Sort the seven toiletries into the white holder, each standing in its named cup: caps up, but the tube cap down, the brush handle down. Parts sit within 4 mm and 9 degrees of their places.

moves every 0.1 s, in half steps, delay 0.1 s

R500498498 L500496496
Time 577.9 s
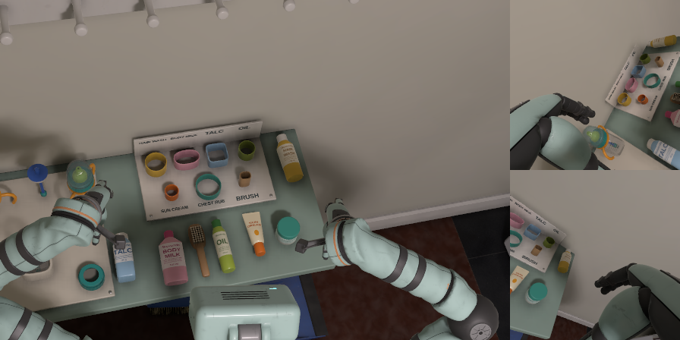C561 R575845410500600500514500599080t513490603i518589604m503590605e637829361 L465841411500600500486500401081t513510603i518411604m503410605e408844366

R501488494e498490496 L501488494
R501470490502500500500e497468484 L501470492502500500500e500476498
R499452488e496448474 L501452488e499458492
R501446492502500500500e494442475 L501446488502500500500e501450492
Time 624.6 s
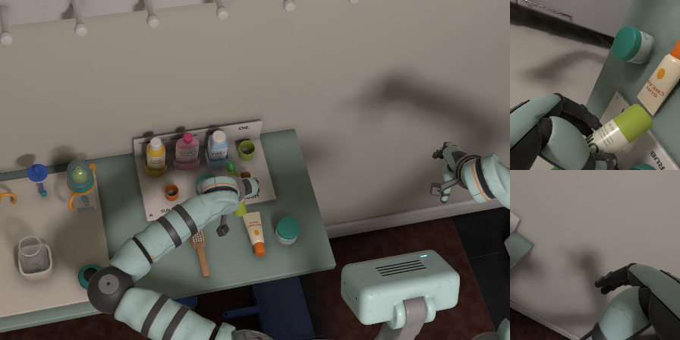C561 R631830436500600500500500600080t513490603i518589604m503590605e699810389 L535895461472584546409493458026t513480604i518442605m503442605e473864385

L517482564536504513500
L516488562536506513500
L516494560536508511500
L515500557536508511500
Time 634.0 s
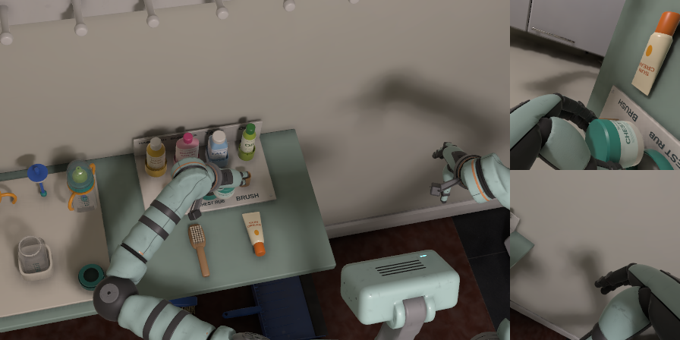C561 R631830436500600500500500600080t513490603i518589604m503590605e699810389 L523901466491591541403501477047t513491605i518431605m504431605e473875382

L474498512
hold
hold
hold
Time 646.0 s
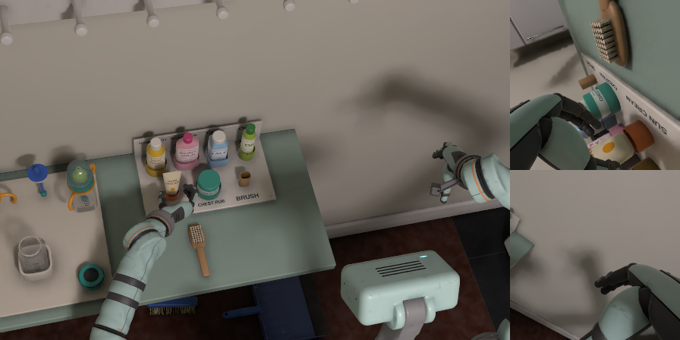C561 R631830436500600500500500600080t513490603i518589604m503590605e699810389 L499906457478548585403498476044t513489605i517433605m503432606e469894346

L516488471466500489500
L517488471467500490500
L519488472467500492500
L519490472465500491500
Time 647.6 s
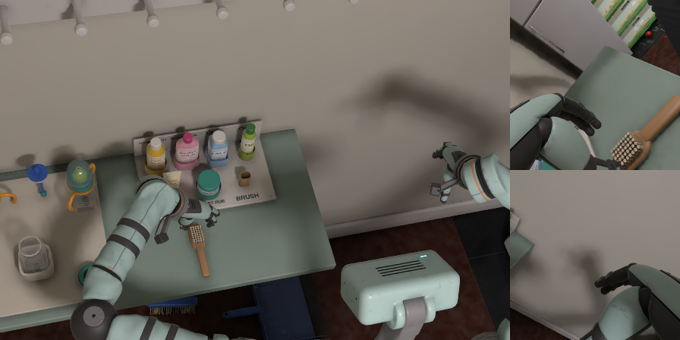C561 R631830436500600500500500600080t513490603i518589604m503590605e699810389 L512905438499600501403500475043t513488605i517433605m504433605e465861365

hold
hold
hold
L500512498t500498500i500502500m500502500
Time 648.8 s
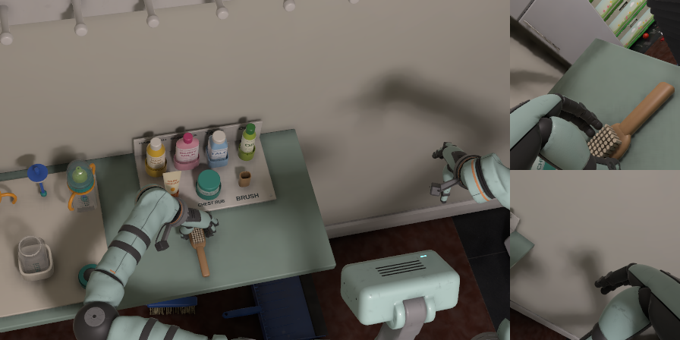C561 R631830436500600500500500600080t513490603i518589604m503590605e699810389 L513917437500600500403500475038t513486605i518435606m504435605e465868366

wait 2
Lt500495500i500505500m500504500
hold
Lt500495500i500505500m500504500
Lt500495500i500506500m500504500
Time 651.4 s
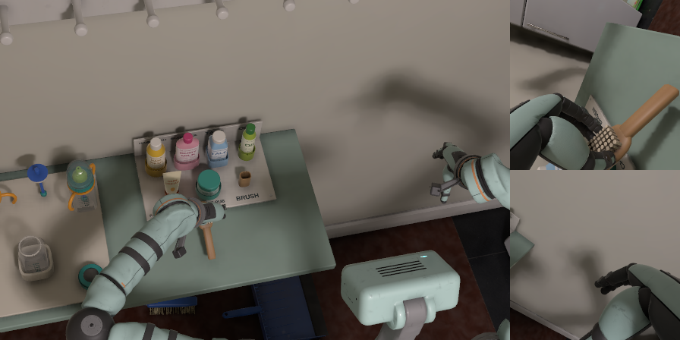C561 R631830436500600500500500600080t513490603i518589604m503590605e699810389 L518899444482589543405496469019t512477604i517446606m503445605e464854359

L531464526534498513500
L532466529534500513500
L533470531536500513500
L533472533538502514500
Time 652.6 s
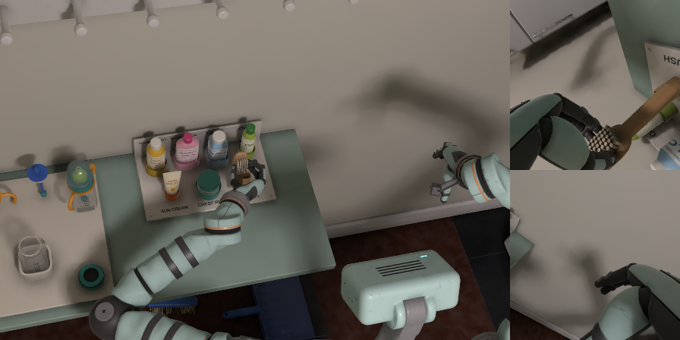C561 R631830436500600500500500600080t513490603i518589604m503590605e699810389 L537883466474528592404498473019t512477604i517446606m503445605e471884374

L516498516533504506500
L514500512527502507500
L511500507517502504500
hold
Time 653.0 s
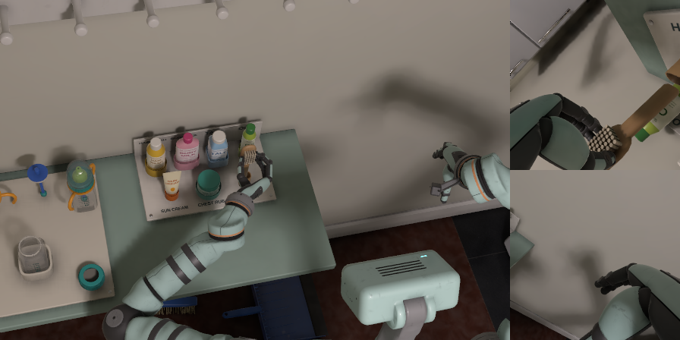C561 R631830436500600500500500600080t513490603i518589604m503590605e699810389 L541882470476503597403500476019t512477604i517446606m503445605e477897374

L502496499502500500500
L500496498
hold
L500502500500500498500
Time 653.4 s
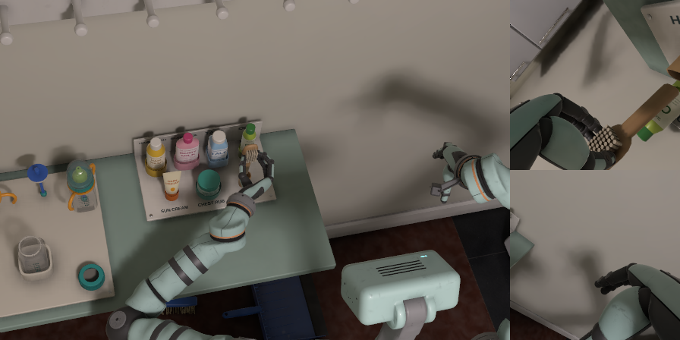C561 R631830436500600500500500600080t513490603i518589604m503590605e699810389 L541882471477500597403500477019t512477604i517446606m503445605e478899374

L502510500501502494500
L502518499
L500526498499502498500
L501532496
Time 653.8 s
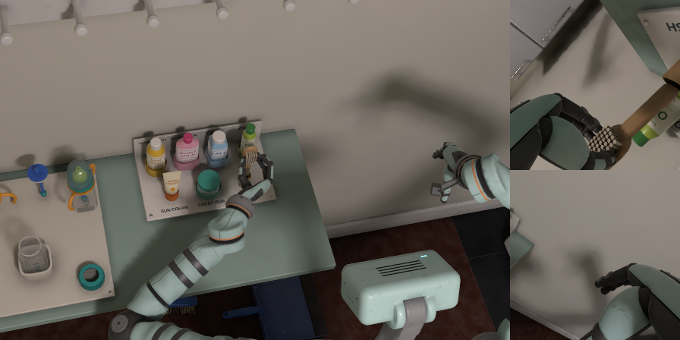C561 R631830436500600500500500600080t513490603i518589604m503590605e699810389 L541887471478501598402503478019t512477604i517446606m503445605e480903372

L501534496500500500500
L501530496
L501524496t503483495i500513496
L500516498
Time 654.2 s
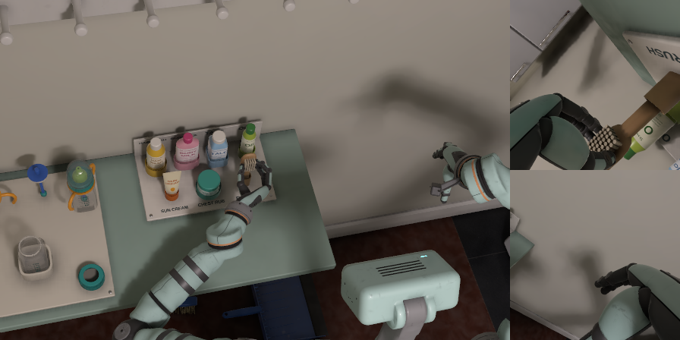C561 R631830436500600500500500600080t513490603i518589604m503590605e699810389 L541893471478501598402503478019t512477604i517446606m503445605e481907370

hold
L500500498
hold
hold
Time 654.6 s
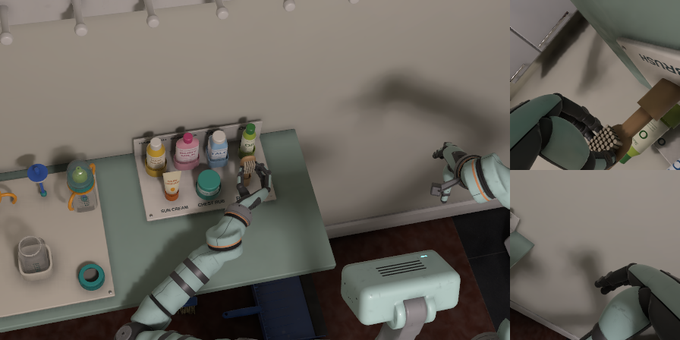C561 R631830436500600500500500600080t513490603i518589604m503590605e699810389 L541895471478501598402503478019t513477604i518446606m503445605e482908369

hold
Lt501491498i499506498m500503499
Lt499500500i500501500m500501500
Lt500501500i500499500m500499500
Lt500501500i500498500m500498500
Lt500501500i500498500m500497500
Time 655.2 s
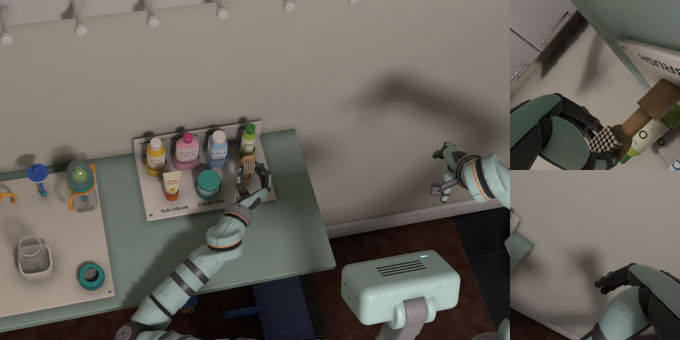C561 R631830436500600500500500600080t513490603i518589604m503590605e699810389 L541895471478501598402503478022t513479605i518446606m503445605e482908369

Lt500502500i500497500m500497500
Lt500508500i500490500m500492500
Lt500513500i500486499m500487500
Li500487499m500488500
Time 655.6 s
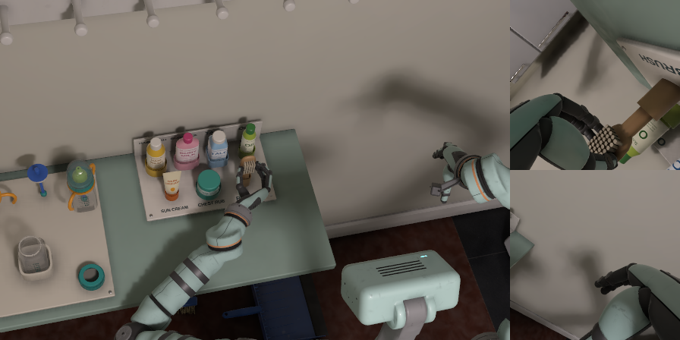C561 R631830436500600500500500600080t513490603i518589604m503590605e699810389 L541895471478501598402503478028t512482605i518441606m503441605e482908369

hold
hold
hold
Li499500500
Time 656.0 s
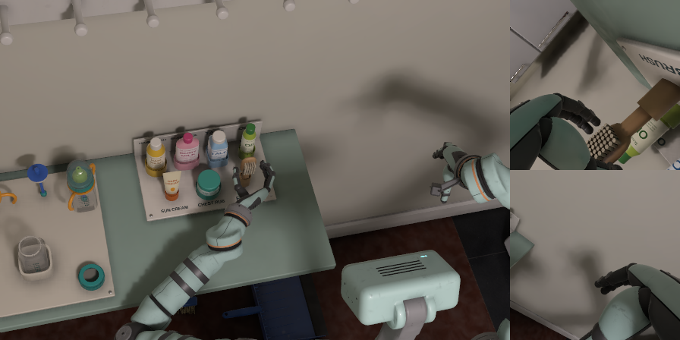C561 R631830436500600500500500600080t513490603i518589604m503590605e699810389 L541895471478501598402503478052t512493605i518428605m503429605e482908369

hold
L503496488
L506496475
L510492459
L514486446
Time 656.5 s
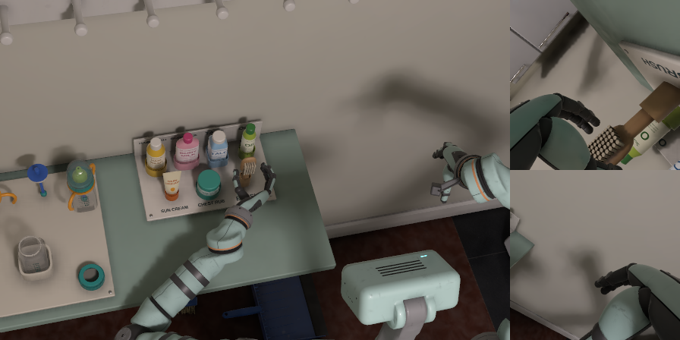C561 R631830436500600500500500600080t513490603i518589604m503590605e699810389 L542895468478501598402503478052t512493605i517429605m503429605e482909367

L516482438
L516480436
L515480442e502512474
L513480450
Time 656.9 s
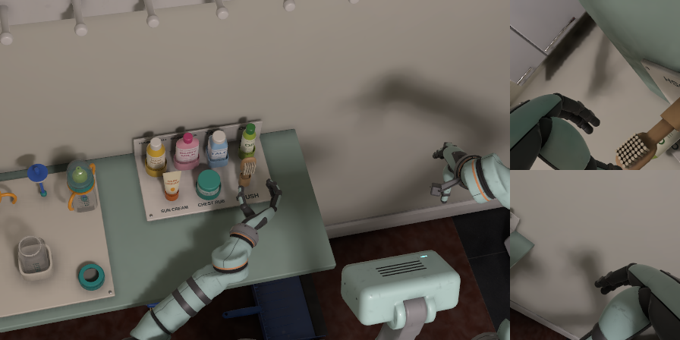C561 R631830436500600500500500600080t513490603i518589604m503590605e699810389 L545892454478501598402503478052t512493605i517429605m503429605e481911358

L509484465
hold
L501496496
hold
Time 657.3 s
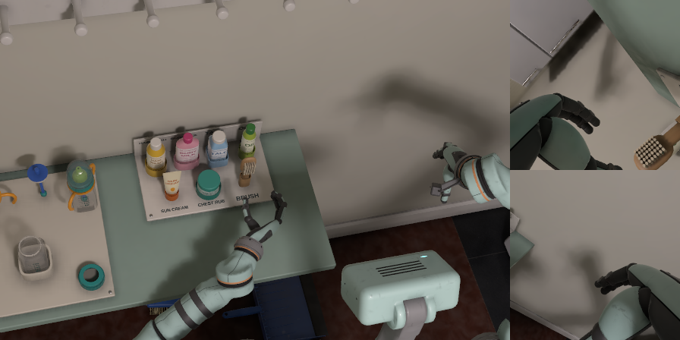C561 R631830436500600500500500600080t513490603i518589604m503590605e699810389 L547890448478501598402503478052t512493605i517429605m503429605e481912357

hold
hold
hold
hold
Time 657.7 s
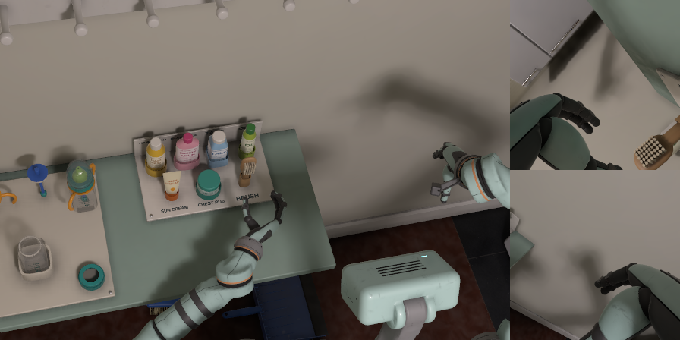C561 R631830436500600500500500600080t513490603i518589604m503590605e699810389 L547890448478501598402503478052t512493605i517429605m503429605e481912357

hold
hold
hold
hold
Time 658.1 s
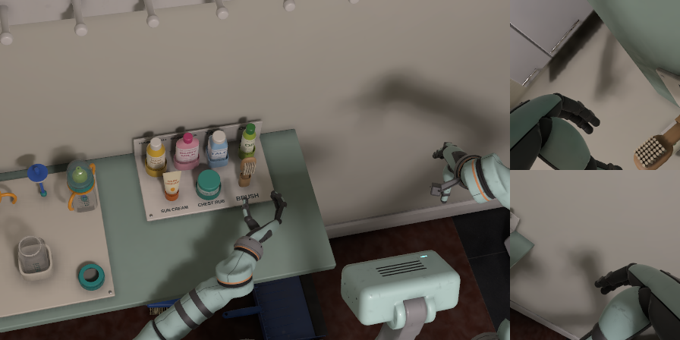C561 R631830436500600500500500600080t513490603i518589604m503590605e699810389 L547890448478501598402503478052t512493605i517429605m503429605e481912357

done
